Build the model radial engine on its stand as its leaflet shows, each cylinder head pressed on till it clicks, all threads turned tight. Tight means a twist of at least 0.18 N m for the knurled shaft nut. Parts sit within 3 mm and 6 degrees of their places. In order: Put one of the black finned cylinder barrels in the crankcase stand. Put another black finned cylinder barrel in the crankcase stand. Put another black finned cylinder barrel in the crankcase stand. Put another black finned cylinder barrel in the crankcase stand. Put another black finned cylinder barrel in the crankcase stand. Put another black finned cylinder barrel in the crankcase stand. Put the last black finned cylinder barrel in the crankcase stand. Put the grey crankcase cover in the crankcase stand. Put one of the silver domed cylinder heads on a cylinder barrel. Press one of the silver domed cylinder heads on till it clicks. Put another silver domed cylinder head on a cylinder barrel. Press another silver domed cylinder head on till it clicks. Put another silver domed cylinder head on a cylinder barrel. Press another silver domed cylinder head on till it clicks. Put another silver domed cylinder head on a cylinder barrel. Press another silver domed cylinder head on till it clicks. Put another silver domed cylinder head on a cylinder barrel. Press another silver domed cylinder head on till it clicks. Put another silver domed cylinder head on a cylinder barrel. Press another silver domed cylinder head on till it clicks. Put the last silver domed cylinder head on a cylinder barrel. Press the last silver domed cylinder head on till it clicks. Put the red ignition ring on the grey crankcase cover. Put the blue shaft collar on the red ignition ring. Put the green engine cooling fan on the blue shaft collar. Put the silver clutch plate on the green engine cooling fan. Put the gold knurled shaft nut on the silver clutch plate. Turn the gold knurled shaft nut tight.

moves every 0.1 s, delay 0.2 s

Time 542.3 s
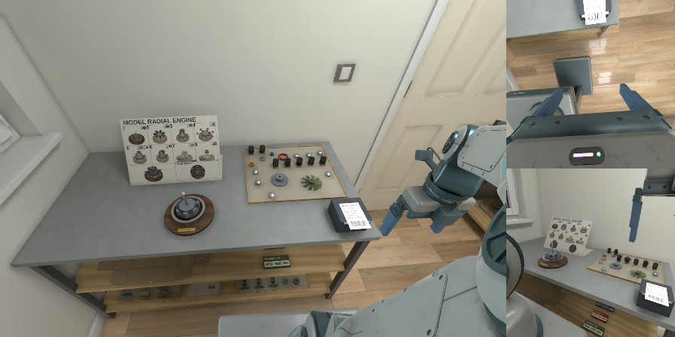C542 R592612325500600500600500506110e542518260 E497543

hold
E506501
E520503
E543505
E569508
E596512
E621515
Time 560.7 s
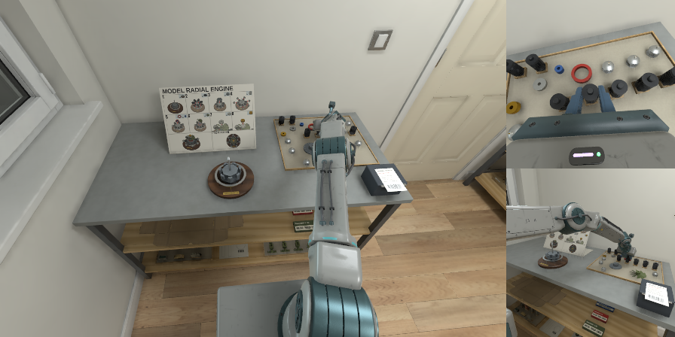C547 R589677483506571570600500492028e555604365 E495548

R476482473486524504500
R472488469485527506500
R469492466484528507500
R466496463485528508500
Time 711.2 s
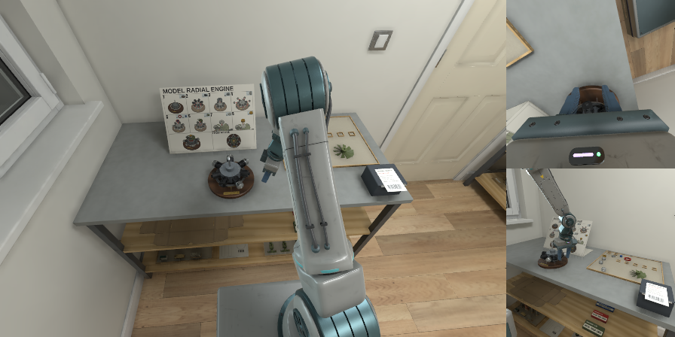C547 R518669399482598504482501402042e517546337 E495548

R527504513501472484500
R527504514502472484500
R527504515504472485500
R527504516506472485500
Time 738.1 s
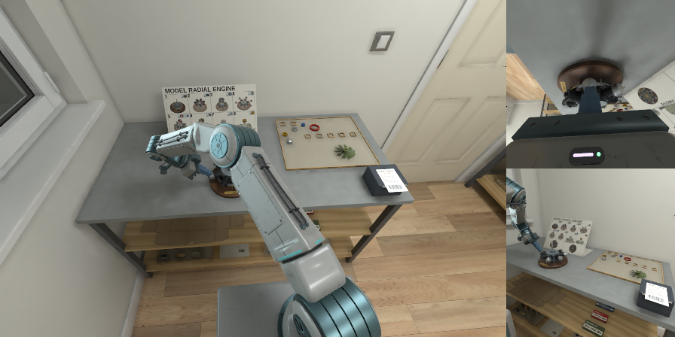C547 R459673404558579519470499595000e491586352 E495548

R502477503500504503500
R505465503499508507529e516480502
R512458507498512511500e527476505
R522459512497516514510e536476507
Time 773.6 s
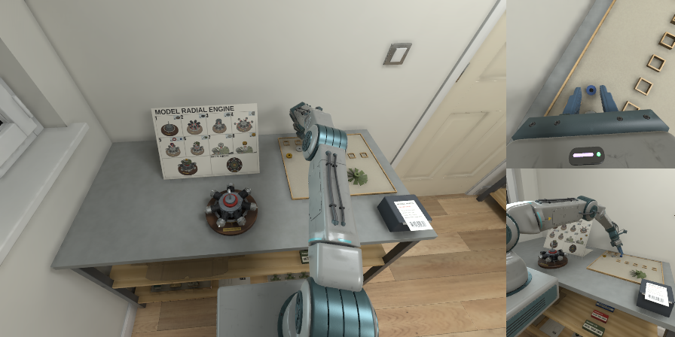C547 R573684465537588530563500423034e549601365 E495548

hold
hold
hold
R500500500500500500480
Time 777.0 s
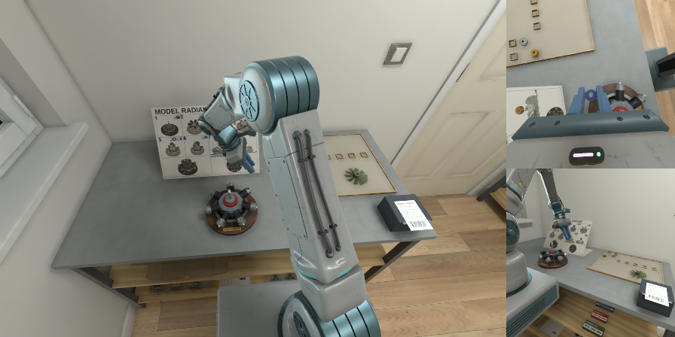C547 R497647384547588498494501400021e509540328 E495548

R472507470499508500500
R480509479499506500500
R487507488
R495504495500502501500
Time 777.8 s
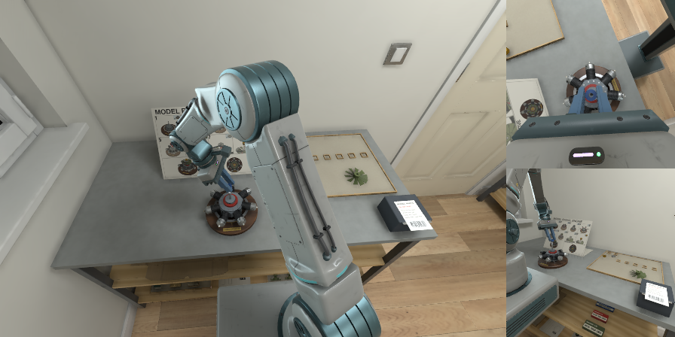C547 R484651370546588491481500402021e503541326 E495548

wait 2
R500501499
R500504499499500500500
R500507499
R500509499
R500510499
R500510500
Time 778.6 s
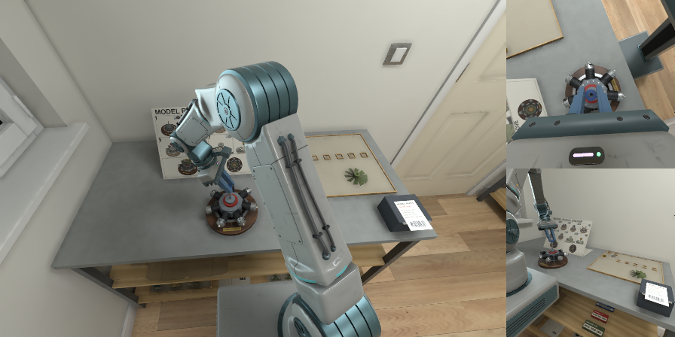C547 R484653370546588490481499402021e502542327 E495548

R500508500
R501506500
hold
hold
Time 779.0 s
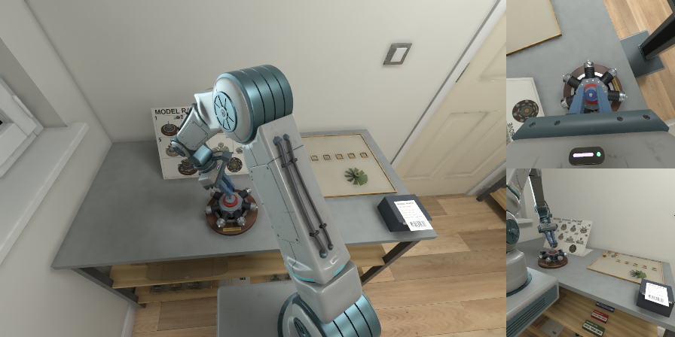C547 R484656369546588490481499402021e501543328 E495548

R502502500
R503501501
R501501500
R497500499
R497499500
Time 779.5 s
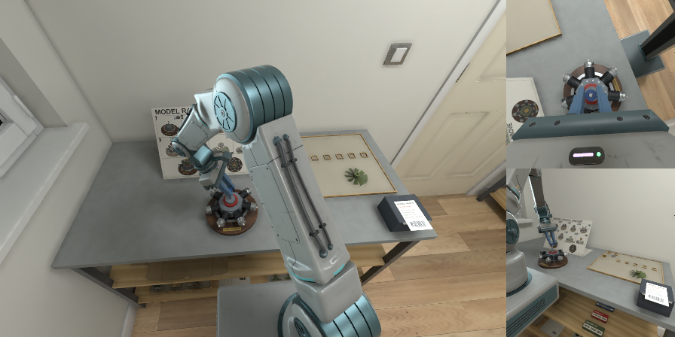C547 R484656370546588491481499402021e502543328 E495548

R499499502
R501500500
R501500498
R501500498
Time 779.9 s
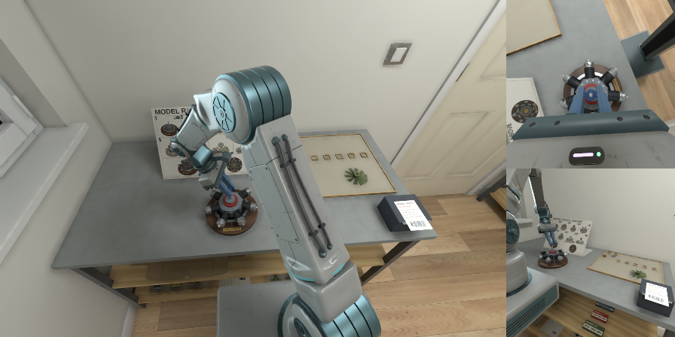C547 R484656370546588490481499402021e501544328 E495548

R500501500
hold
hold
hold
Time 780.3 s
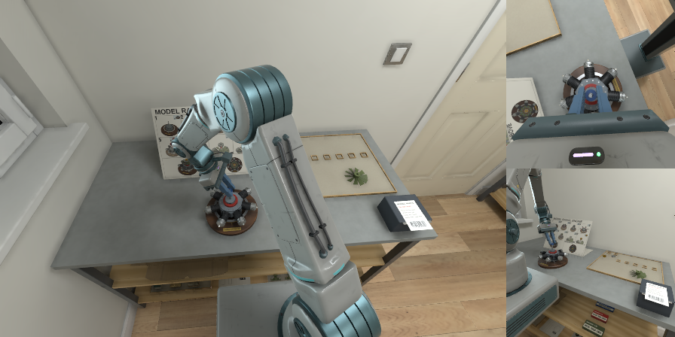C547 R484656369546588491481499402021e501543328 E495548

R500506500
R500513500
R500519500
R500520500
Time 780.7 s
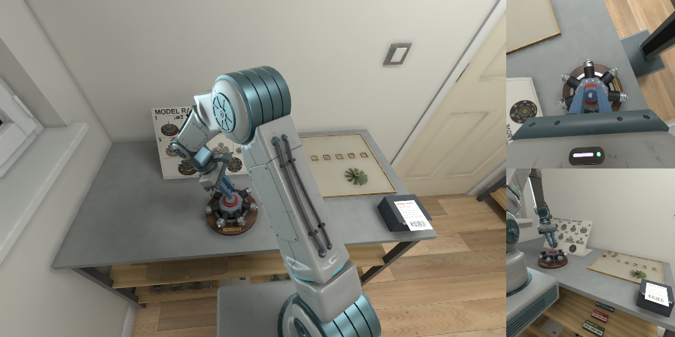C547 R484658369546588491481499402021e501544328 E495548

R500515500
R499508500
R500503500
hold
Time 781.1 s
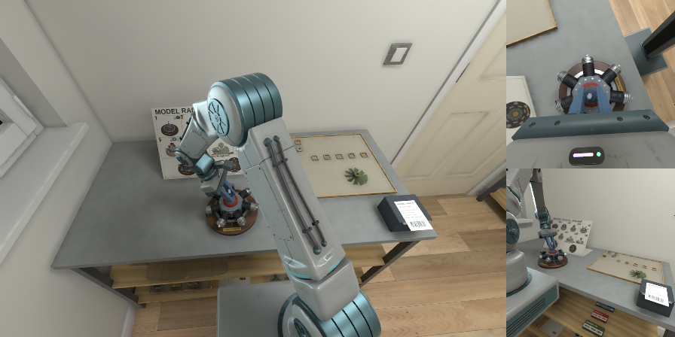C547 R484665369546588490481499402021e499548331 E495548

hold
R500500500499500500510
hold
R500500500500500500500
hold
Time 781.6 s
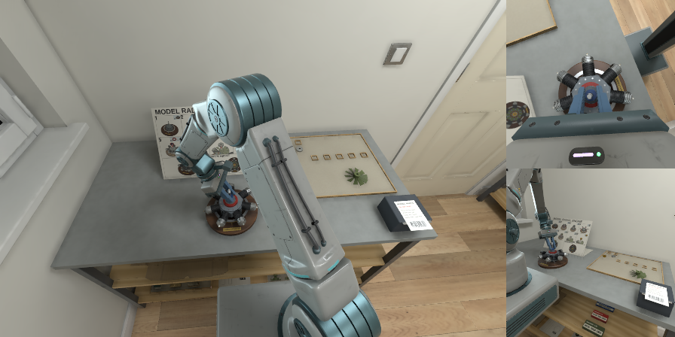C547 R484666369546588490481499402021e498548331 E495548

R500499500
R500495500
R501488500
R502476500
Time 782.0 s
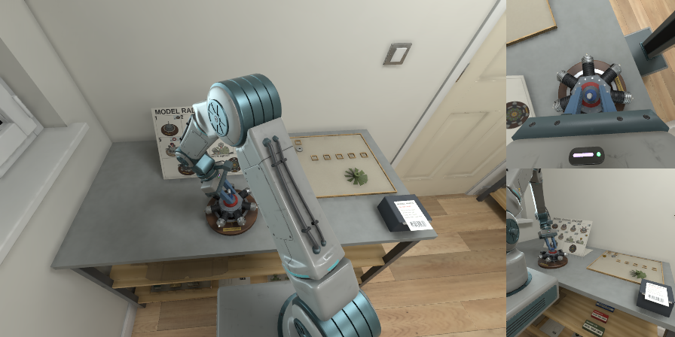C547 R484665369546588490481499402031e498548331 E495548

R506466501500501501504e516482489
R516465505500503502500e524480489
R530472509501506504504
R543485514501508505500
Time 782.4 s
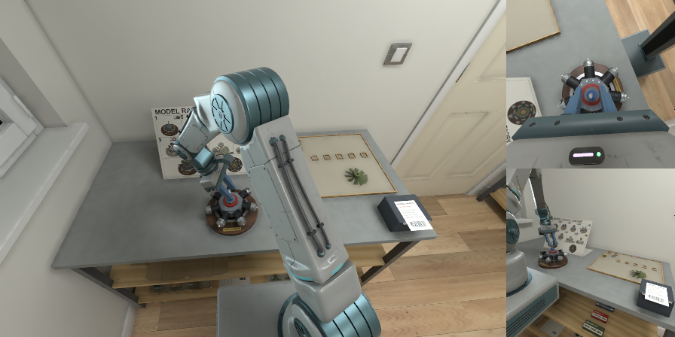C547 R485655370545589490481499402035e505541327 E495548

R551497516502509506500
R555507518502509506500
R556512518502508506500
R556513517502508505500
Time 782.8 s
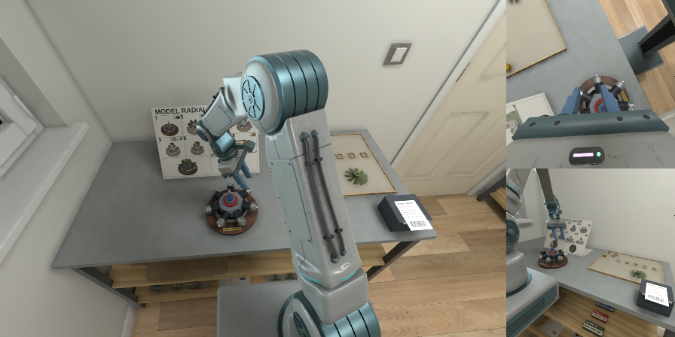C547 R503650376537592487470499405039e516536326 E495548

R556514517502508505500e530503511
R556513518502508505500e532505512
R557513519503508505500e532506512
R556513519503507505500
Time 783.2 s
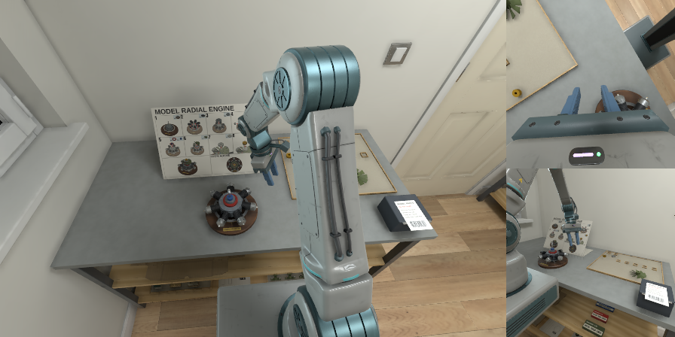C547 R523654382529595486460499408039e525537329 E495548

R555514518503507505500
R556513518503508505500
R556513519503508505500
R556513519504508504500
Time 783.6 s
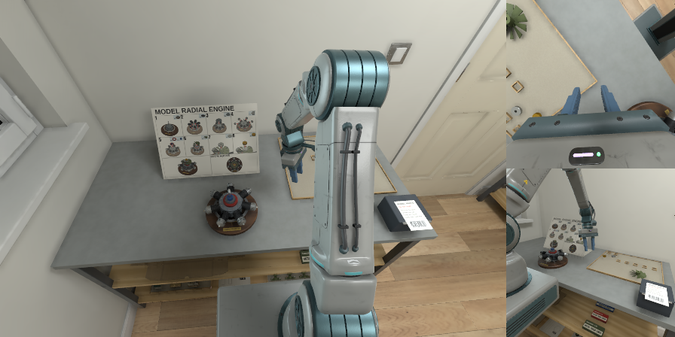C547 R550661390520597487449499414039e541541335 E495548

R556513519504507504500e538517510
R556513518504507504500
R556513518504508505500
R556513519504508505500
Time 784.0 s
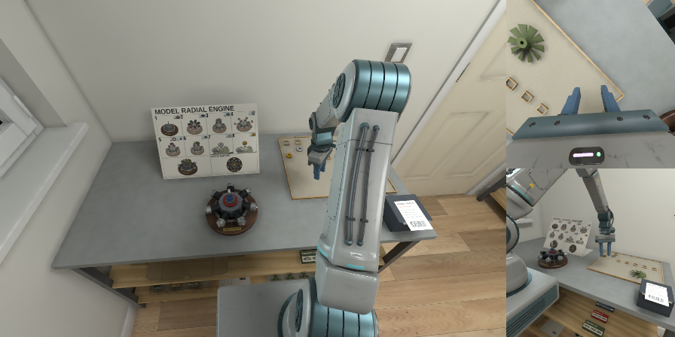C547 R570666397513599490441500419039e552546339 E495548

R556513519504508504500
R554513518504508503500
R551514517504507503500e535530505
R544514515504506503500e532530503
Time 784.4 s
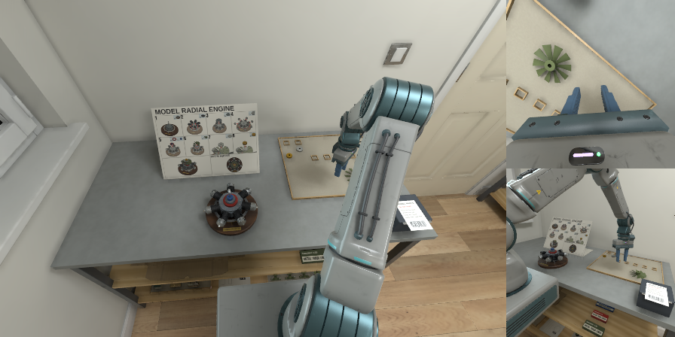C547 R593671405506600494432499426039e567556343 E495548

R537514512504505503500
R523511509503504502500
R514507506
hold
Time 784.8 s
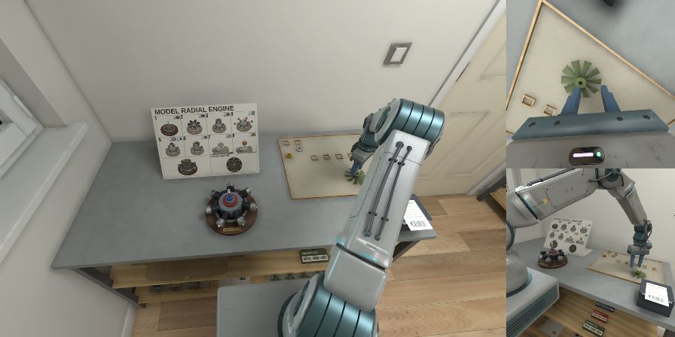C547 R612677411501600498426500433039e579569345 E495548

hold
R500500500
hold
hold
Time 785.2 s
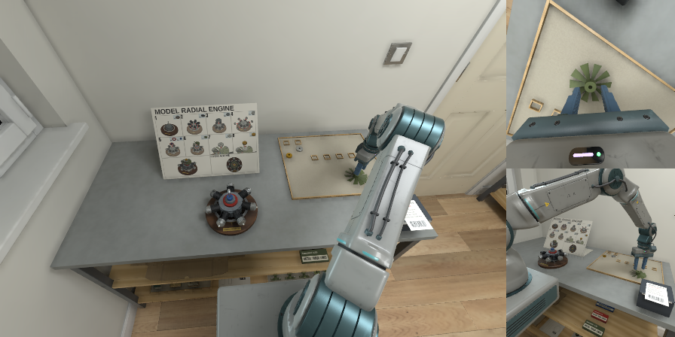C547 R615679412500600500425500434039e582572345 E495548

R500505500500501500500
R500510500
R500515501
R500516501
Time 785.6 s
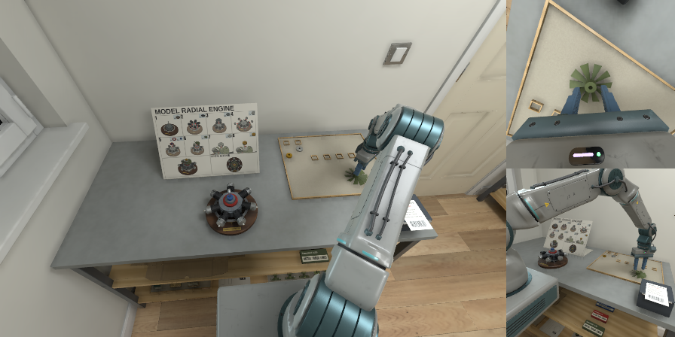C547 R616680412500600500424500435039e582572346 E495548

R500512501
R500506500
hold
hold
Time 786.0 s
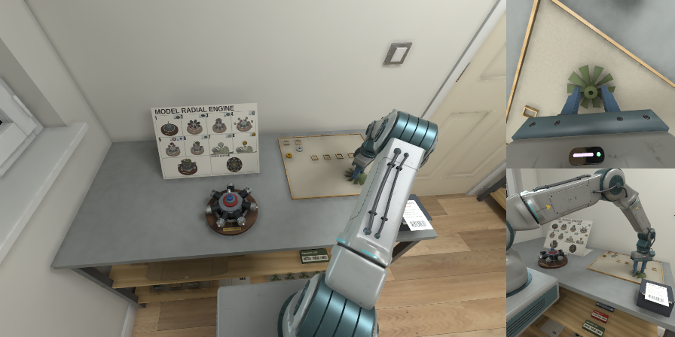C547 R615686412500600500424500435039e582576347 E495548

hold
R500500500500500500496
hold
R500500500500500500496
hold
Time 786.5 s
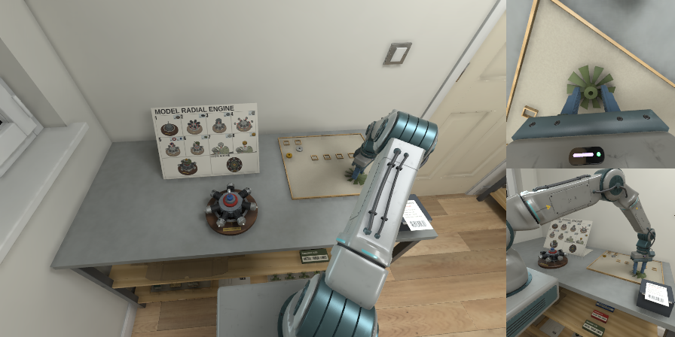C547 R615686412500600500424500435035e583576347 E495548

R500500500500500500496
hold
R500500500500500500496
hold
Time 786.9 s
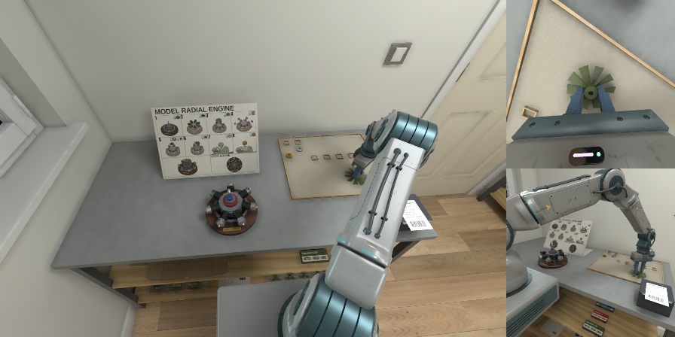C547 R615686412500600500424500435027e583576347 E495548

R500500500500500500496
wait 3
R499497500
R499493500
R495486498500499500500
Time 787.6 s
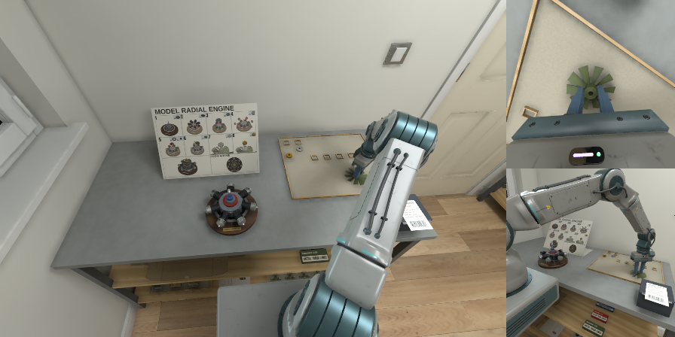C547 R615686412500600500424500435024e583577347 E495548

R488482495500498500500
R472481491500496500500
R457483486500495500500
R446485483500494500500e476463489
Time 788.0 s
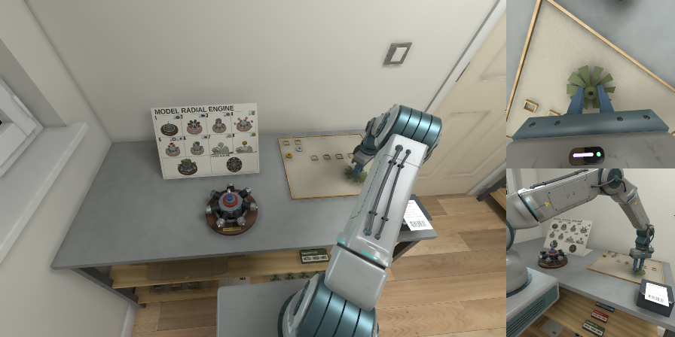C547 R612680411500600500425500434024e581572346 E495548

R442485481500494500500e475465488
R440485480499494500500e472467488
R439484480499495501500
R440483480500495501500
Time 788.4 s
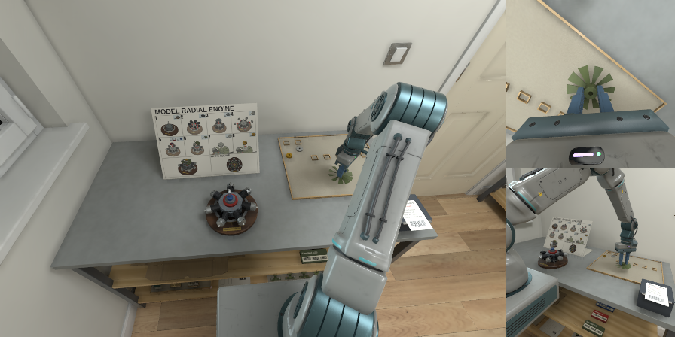C547 R590674404501600501431501428024e571557341 E495548

R441483480500495500500
R441482480499495500500
R440483481499495500500
R441483481500494500500e473480483
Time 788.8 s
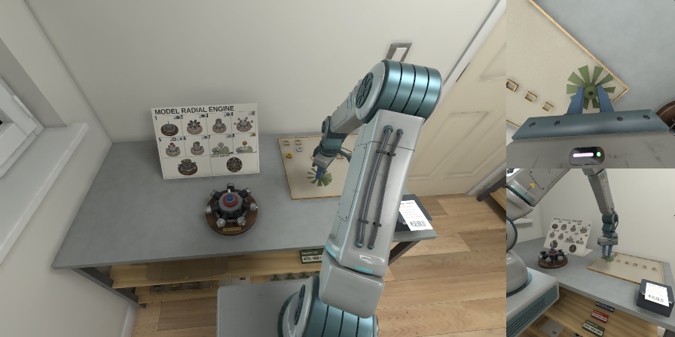C547 R565667396501600500437501423024e558545336 E495548

R441483480500494500500
R441482480500495501500
R440482481499495501500
R441483481499495500500
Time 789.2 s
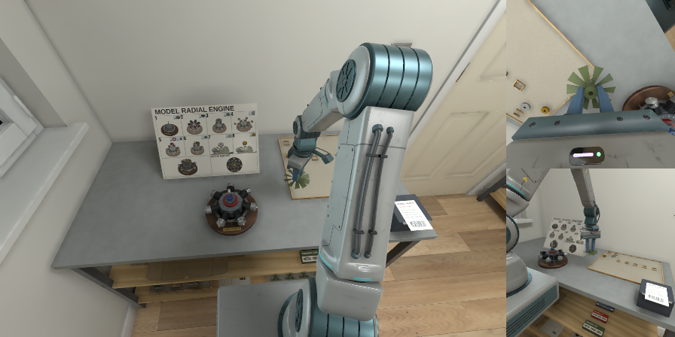C547 R541659389501600500443501418024e546536329 E495548

R441483481500495500500
R441483481500495500500
R441483481500494500500e481492486
R442485481500495500500
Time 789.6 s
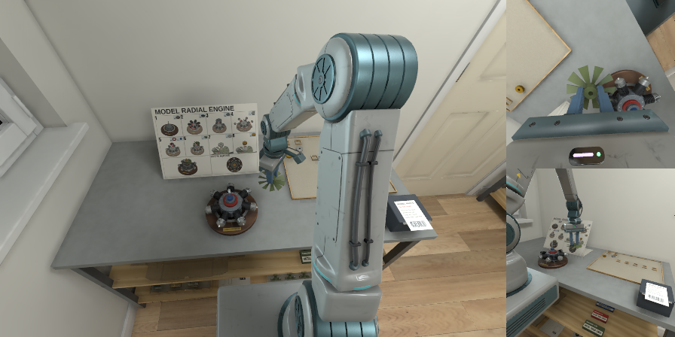C547 R516652381500600500449501414024e535531321 E495548

R445488482500495501500
R452496484500495501500
R461503488500496500500
R473507492
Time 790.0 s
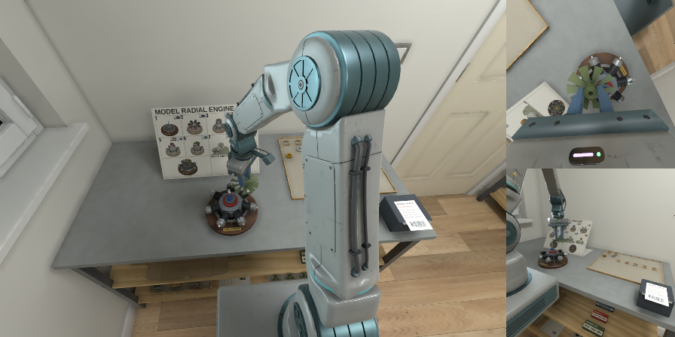C547 R493647373500600500456500410024e526528316 E495548

R483507495500498500500
R493504497500499501500
R498501499
hold
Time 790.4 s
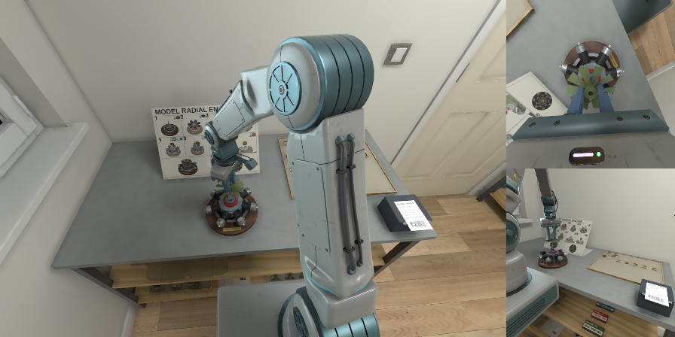C547 R482649370500600500459500409024e520530317 E495548

hold
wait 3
R499502501499500499500
R499503501
R499506501
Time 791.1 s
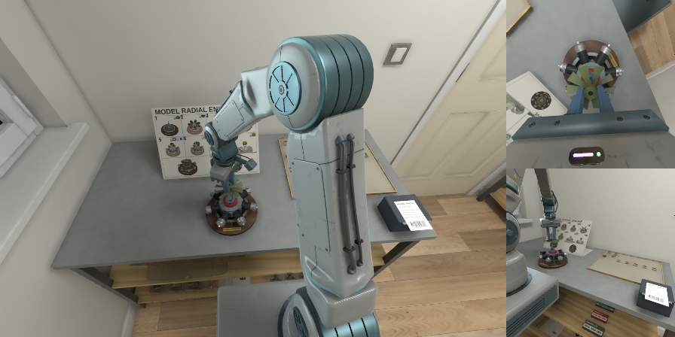C547 R482649370500600500459500409024e521530317 E495548

R499508500
R500510500
R500511500
R500508500
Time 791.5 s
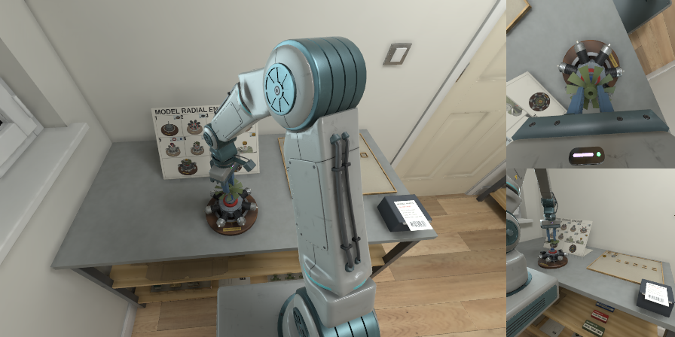C547 R482652370501600499459500409024e519531320 E495548

R500505500
hold
hold
R500500500
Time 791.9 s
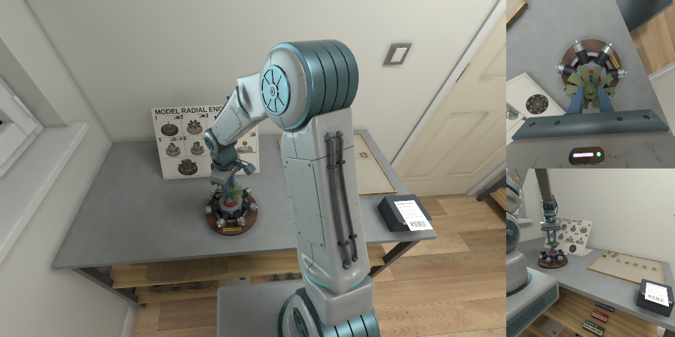C547 R482655370501600499459500409024e518532321 E495548

hold
R500501500
R500504500
R500509500
R500512500
R500513500
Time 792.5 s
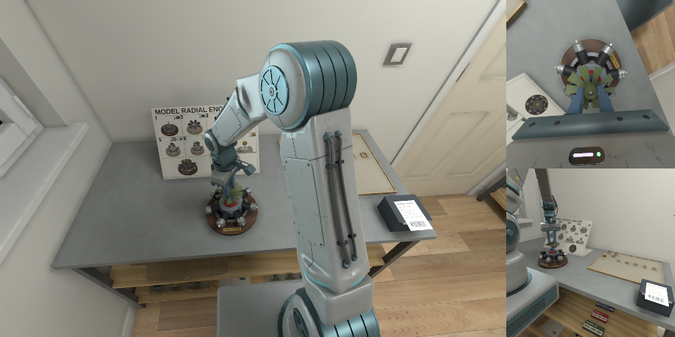C547 R482656370501600499459500409024e518533321 E495548

R500510500
hold
R500501500
hold
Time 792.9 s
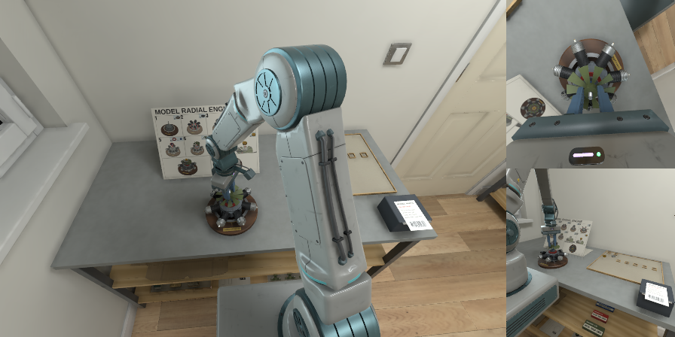C547 R482661370501600499459500409024e517535324 E495548

hold
R500500500500500500510
R500500500500500500509
hold
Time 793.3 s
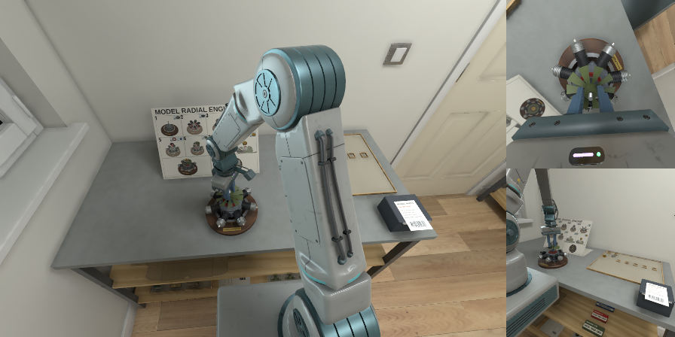C547 R482661370501600499459500409025e516535324 E495548

R500500500
R500497500
R500492500e506498498
R503484503500498500504
R508475508499496499500
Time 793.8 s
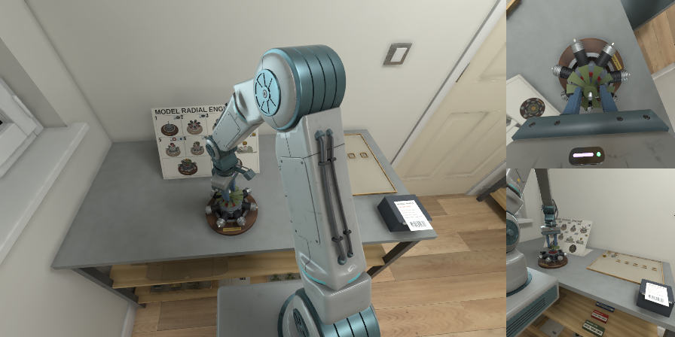C547 R482660370501600499459500409033e517535324 E495548

R517474518499491498507
R527481530499485498500
R537494540499480497500
R541506545499479497500
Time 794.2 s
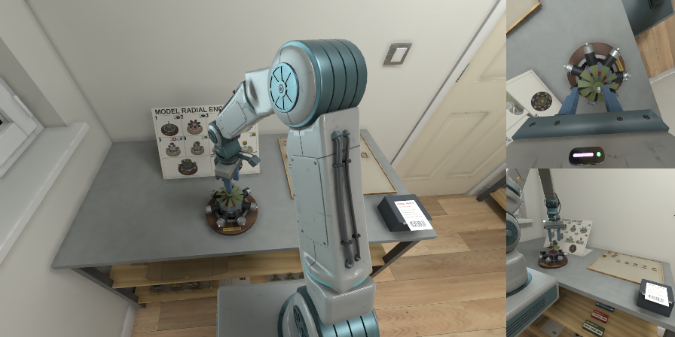C547 R487651375503600499467500405044e521532322 E495548

R542513547500479497500
R543516547500479497500e520522530
R543516547500479496503e521524530
R542517547501480496500
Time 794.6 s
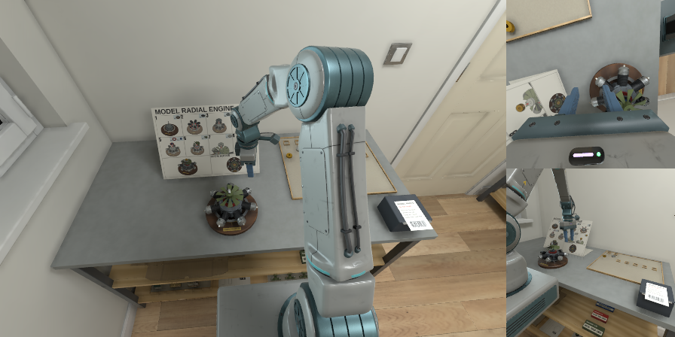C547 R503654393507600499497499400044e528537330 E495548

R541517547501480497500
R541517547501479497500
R542517548501479497500
R542518547502479497500
